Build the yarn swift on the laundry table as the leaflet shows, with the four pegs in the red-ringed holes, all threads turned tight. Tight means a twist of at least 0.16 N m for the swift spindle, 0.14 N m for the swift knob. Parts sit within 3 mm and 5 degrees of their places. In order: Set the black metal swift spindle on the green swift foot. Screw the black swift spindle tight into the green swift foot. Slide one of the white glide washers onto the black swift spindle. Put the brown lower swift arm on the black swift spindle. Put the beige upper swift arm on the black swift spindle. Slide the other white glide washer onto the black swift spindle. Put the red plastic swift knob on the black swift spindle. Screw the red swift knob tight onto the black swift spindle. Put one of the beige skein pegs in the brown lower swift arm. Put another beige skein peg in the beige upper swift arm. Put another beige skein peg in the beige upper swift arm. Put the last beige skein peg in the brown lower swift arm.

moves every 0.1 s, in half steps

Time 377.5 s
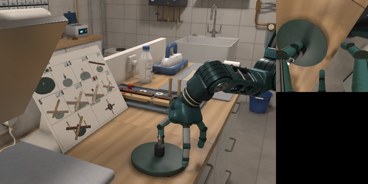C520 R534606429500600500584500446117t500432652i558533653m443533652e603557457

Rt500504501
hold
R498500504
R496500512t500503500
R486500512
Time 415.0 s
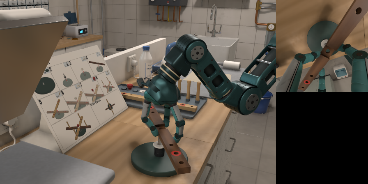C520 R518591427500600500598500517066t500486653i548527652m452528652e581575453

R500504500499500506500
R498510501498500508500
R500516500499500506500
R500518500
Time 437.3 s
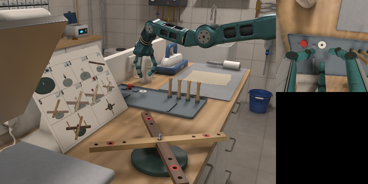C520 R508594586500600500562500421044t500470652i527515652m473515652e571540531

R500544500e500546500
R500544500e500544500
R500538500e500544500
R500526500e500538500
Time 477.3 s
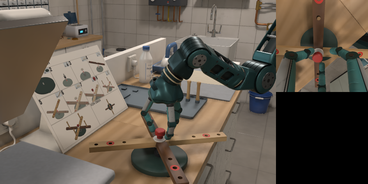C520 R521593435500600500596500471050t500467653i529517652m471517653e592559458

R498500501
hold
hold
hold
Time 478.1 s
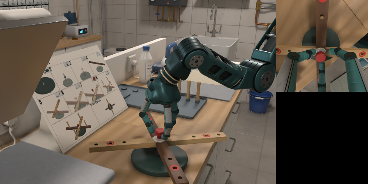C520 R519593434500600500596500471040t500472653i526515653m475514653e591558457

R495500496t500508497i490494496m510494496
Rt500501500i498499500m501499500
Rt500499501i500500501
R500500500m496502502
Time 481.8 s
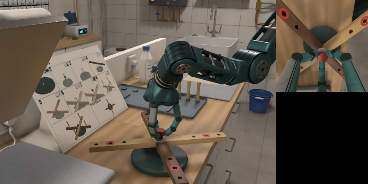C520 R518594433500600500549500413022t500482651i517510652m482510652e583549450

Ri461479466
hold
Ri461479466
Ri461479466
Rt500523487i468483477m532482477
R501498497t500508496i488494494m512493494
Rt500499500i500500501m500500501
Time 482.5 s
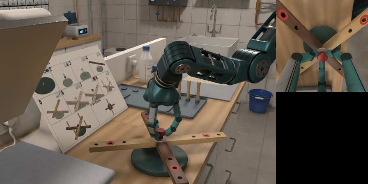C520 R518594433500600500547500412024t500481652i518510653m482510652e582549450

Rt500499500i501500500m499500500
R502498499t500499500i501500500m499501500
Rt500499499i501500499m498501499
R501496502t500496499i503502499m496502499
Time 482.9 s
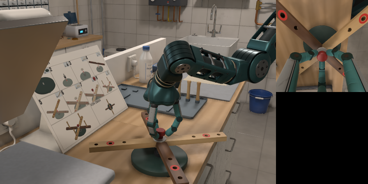C520 R518593433500600500546500411029t500478652i520512653m480512652e582548450

R502472506t500495500i504502499
R502446518i503502500
R504452557
R506472599503498501500
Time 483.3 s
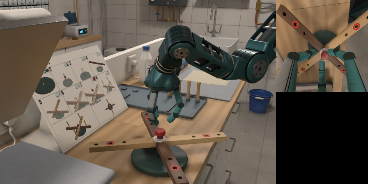C520 R518585441500600500546500411036t500473652i523513652m477513652e582549452

R508488624503496501500
R509496629
R511500628501498502500
R512500626503496501500
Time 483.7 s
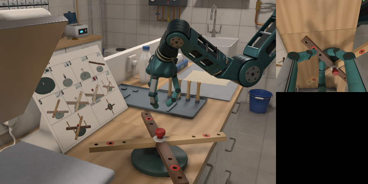C520 R520584469498600501548501412037t500473652i523514652m477513652e585557466

R514500625504496502500
R516500624
R521500625503498501500
R524500626503496501500
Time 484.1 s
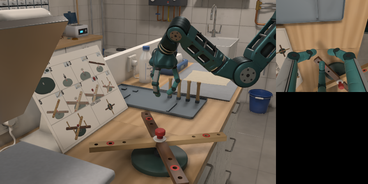C520 R524584496498600502550503414037t500473652i523514652m477513652e589561479

R524500623502496503500
R527502624
R529500623504498502500
R530500621
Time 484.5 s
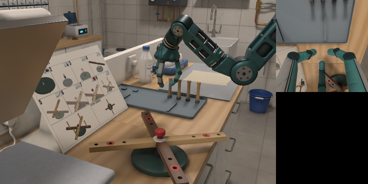C520 R529584523496600504552505415037t500473652i523514652m477513652e594563491

R532500620503496501500
R532500620
R530500614502498503500
R528500604502498503500
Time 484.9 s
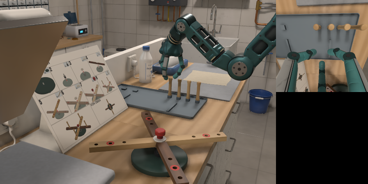C520 R536584549495600504554506416037t500473652i523514652m477513652e597562502

R526498589504498502500
R523498574
R519500557503498501500
R513500544
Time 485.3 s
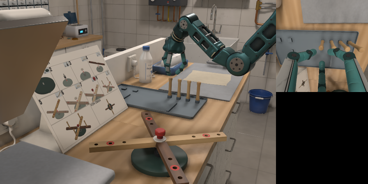C520 R540584564494600505555508417037t500473652i523514652m477513652e598561510

R507500524
hold
hold
hold
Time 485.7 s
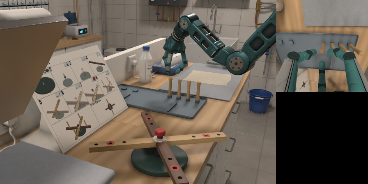C520 R541584566494600506555508417037t500473652i523514652m477513652e599560511

hold
hold
R497522499t500502501i498499500m501499501
R496544501t500504501i496498500m503498501
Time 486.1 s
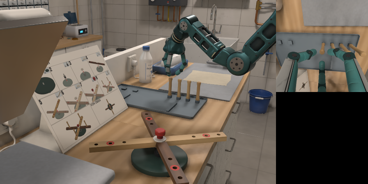C520 R540587565494600506555508417035t500474653i523513652m477513652e599561511

R496560501t500504500i496497500m504498500
R497566499t500501500i499499500m501499500
R499564498t500505498i495497498m506497498
R500554500t500502500i498499500m502499500
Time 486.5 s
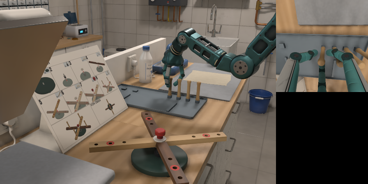C520 R540600565494600506555508417025t500479652i518511652m482511652e602563508

R500542500t500503499i496498498m504497498
R500532500t500506498i492495497m508495497
R500516500t500500501i501500501m500500501
Rt500498501
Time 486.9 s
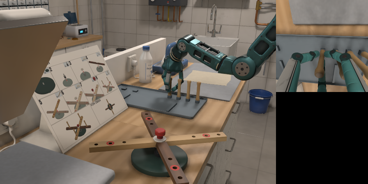C520 R540606565494600506555508417018t500482652i515509651m485508651e603564507

R500500500
hold
Rt500503500i498499500m503499500
Rt500505500i496497500m505497500
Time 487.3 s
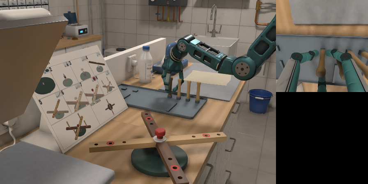C520 R540606565494600506555508417021t500481652i517510653m484509653e603564507

hold
Rt500505500i495497500m505497500
Rt500505500i495497500m505497500
Rt500505500i495497500m505497500
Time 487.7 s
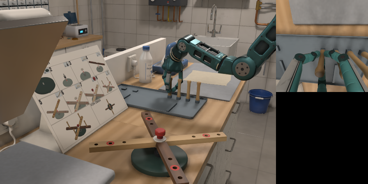C520 R540606565494600506555508417011t500486653i513507653m489507654e603564507

Rt500502499i496498498m504498498
Rt500506496i491495494m509495494
Rt500510494i486492491m514492490
Ri486492491m514492491
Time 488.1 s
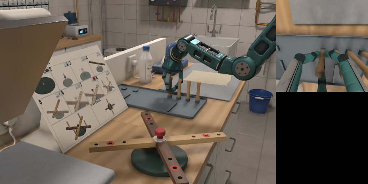C520 R540606565494600506555508417008t500487652i512507652m490506652e603564507

hold
hold
R500468500
R501432494
R501408476
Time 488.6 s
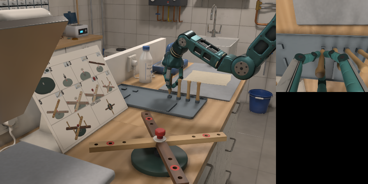C520 R540599565494600506555509417008t500487652i512507652m490506652e602563508

R499404448498498501500
R498426415498494501500
R499454387499490498500
R499480373499488498500
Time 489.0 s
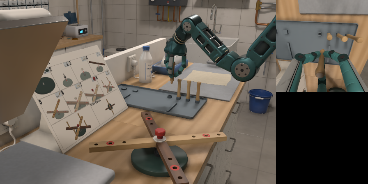C520 R540583549493600506558509419008t500487652i512507652m490506652e601565502

R499494369499490498500
R500500370499490498500
R498502371499490498500
R496502371499490498500
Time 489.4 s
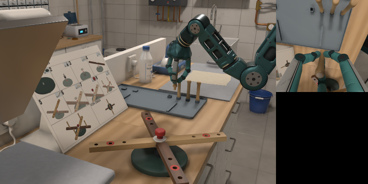C520 R540582521492600506564509424008t500487652i512507652m490506652e604569490

R494502369497490499500
R492502369497490499500
R490500370499490498500
R488500374499490498500
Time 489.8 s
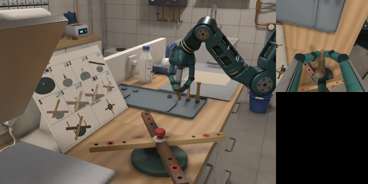C520 R538582493492600505570509429008t500487652i512507652m490506652e605569479

R486500375497490499500
R485500373497490499500
R484500371500490500500
R482500372500490500500
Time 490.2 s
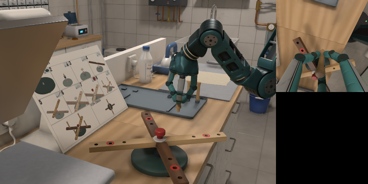C520 R535583465492600505575509434008t500487652i512507652m490506652e602567468

R481500374498490501500
R480500376497490499500
R479500375497490499500
R479498375498490501500
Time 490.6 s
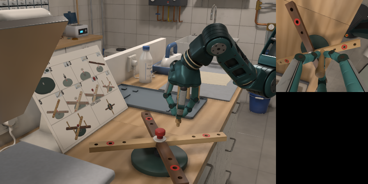C520 R531583438492600504579508440008t500487652i512507652m490506652e597561455

R480498376500490500500
R480500384500490500500
R479500393498492501500
R482498408498492501500
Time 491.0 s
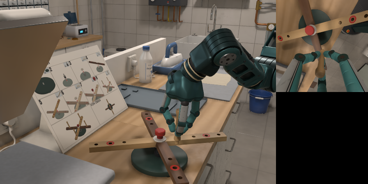C520 R527583412492600504583509445008t500487652i512507652m490506652e592551441

R485498423498494501500
R488498438498496501500
R492500455498496501500
R496500476
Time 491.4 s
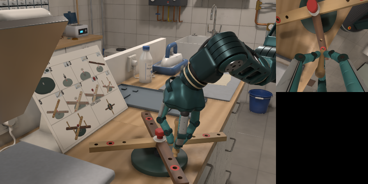C520 R525582398492600504585509449008t500487652i512507652m490506652e589543433

Rt500510495i487491492m512492492
R498498501i487491492
R498498501497500499500i487491492
R500500500i487491492
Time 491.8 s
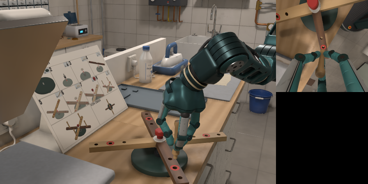C520 R525582397492600503586508449008t500487652i512507652m490506652e589542432

Ri487491492
Ri487491492
Ri487491492
Ri487491492
R500510500502500499500i487491492
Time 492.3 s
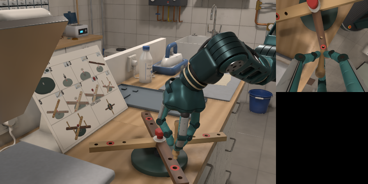C520 R525583397492600502586508449008t500487652i512507652m490506652e589543433

R500522500503500498500i488491492m512492493
R500526500i488491492
R500524500i487491492
R501522502i487491492
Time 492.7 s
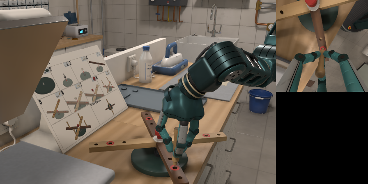C520 R525588397493600504586508449008t500487652i512507652m490506652e589543433

R501518502i488491492
R500516500i488491492
R497516499i488491492
R486514497500494500500i488491492
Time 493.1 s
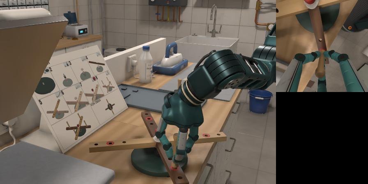C520 R525591397493600504586508449008t500487652i512507652m490506652e590543433

R473512499500490500500i488491492
R466506499500486500500i488491492
R463502498500486500500i488491492
R460498501500484500500i488491492
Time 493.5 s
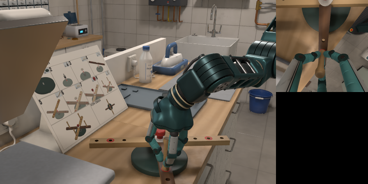C520 R518593397493600503590508457008t500487652i512507652m490506652e586539432

R460500505500484500500i488491492
R460500508498484501500i488491492
R460500508498484501500i488491492
R462498511500484500500i488491492
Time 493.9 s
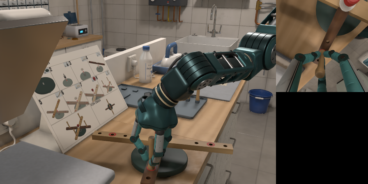C520 R509593398493600502595507468008t500487652i512507652m490506652e580534433

R463498513500486500500i488491492
R467500512498486501500i488491492
R470500513499488503500i488491492
R482500509501492502500i488491493
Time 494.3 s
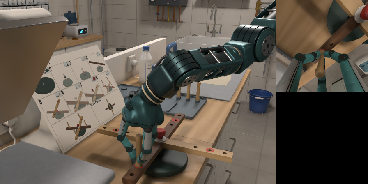C520 R502593400492600502597508478008t500487652i512507652m490506652e576529435

Ri488491493
Ri488491493
Ri488491492
Ri488491492
Ri488491492
Rt500505498i494495497m506496497
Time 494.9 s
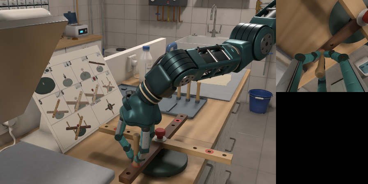C520 R501593401492600502598508480008t500487652i512507652m490506652e575529435

R500498500t500501500i500500501m501500500
Rt500499500i501500500m499500500
Rt500498500i501501500m499501500
Rt500498499i501501499m498501499
Rt500497499i502501499m498501499
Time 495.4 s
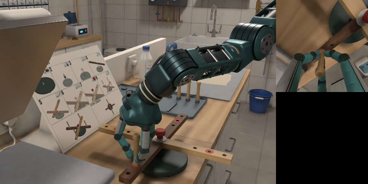C520 R501593401492600502598508480013t500485652i514508653m488507653e575529435

Rt500492500i507504500m491505500
Rt500491500i508504500m491505500
R500484500t500493501
R500456500m496502500
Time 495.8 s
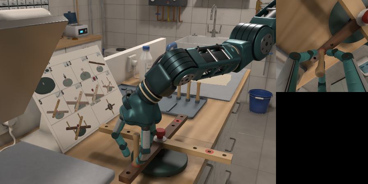C520 R501592401492600502598508480030t500476652i520512652m480512652e575529435

R501424502
R502400503
R510410529499502498500
R523448571499510498500
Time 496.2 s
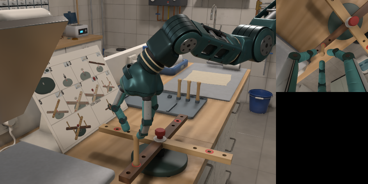C520 R501573403492600501597508479033t500475653i522512652m478513652e576531437

R533484603501514497500
R534502616501516497500
R537510620501518497500
R538512619501518497500
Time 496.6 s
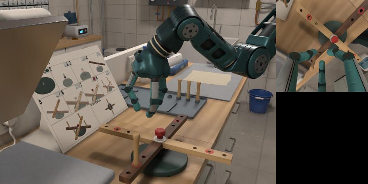C520 R509572426493600501594507468033t500475653i522513652m478513652e581546449

R537512617499518496500
R538514619499518496500
R537514617501518497500
R537512620501518497500
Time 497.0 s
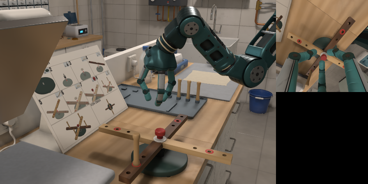C520 R516574451494600501590506456033t500475653i522513652m478513652e586556462

R535510618501518497500
R537512617501516497500
R537512617501516497500
R537510617501518497500
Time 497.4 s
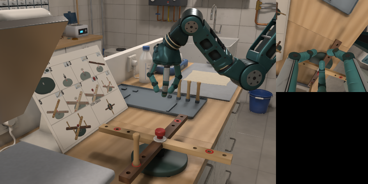C520 R524576477496600501583504445033t500475653i522513652m478513652e591562474

R538510614501518497500
R536512615501516497500
R536510615501516497500
R537510617501518497500
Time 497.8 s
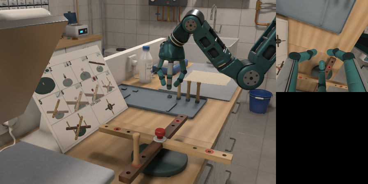C520 R532579502498600501576502435033t500475653i522513652m478513652e596565485

R536510615500518500500
R536510615500516500500
R536510615501516497500
R538510614501516497500
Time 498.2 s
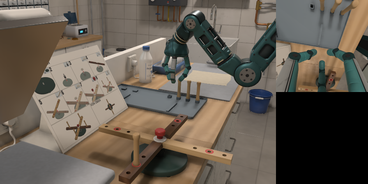C520 R540581527499600500567501426033t500475653i522513652m478513652e600566495

R534510609502516499500
R532508602500516500500
R528506589500514500500
R525506577502512499500
